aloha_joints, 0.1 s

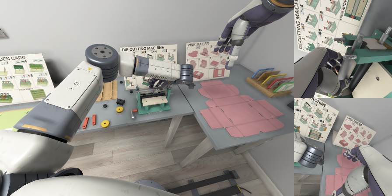R joints 123 42 -80 109 -90 98 -113, 479 -137 405, 0 0 -100, 100 0 0, 96, tips 15 -12 123, 21 106 124, 4 106 125, -13 107 122, -28 104 102. L joints 98 5 -107 78 63 -108 76, 588 81 127, -21 57 -80, -95 -33 2, 21, tips 14 -31 123, 28 -66 126, 3 -68 124, -13 -61 121, -28 -64 110. Torso joints 629. Base. Camera 126 19 541, 67 16 -72, 23 -97 0
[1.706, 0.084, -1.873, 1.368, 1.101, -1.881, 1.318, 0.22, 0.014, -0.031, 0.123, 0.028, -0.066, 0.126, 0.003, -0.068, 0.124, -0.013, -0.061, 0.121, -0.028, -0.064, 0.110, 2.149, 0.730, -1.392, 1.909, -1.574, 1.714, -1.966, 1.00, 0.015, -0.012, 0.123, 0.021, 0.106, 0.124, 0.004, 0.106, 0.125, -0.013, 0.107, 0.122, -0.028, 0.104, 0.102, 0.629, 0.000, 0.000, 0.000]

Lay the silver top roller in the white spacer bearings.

[1.695, 0.093, -1.876, 1.381, 1.102, -1.861, 1.326, 0.07, 0.019, -0.069, 0.105, 0.021, -0.042, 0.115, 0.004, -0.054, 0.120, -0.012, -0.056, 0.119, -0.028, -0.065, 0.109, 2.149, 0.727, -1.392, 1.902, -1.574, 1.714, -1.970, 1.00, 0.015, -0.012, 0.123, 0.021, 0.106, 0.124, 0.004, 0.106, 0.125, -0.013, 0.107, 0.122, -0.028, 0.104, 0.102, 0.628, 0.000, 0.000, 0.000]
